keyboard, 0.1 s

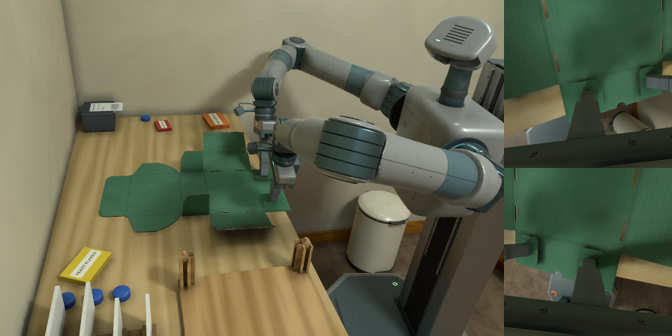R 83 688 1147, 5 95 -30, -16 31 94, 0. L 107 688 1006, -5 95 30, -16 -31 94, 0. Base. Camera 711, 3 51 86, 100 -7 0

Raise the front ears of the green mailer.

R> d1 r13 L> r13
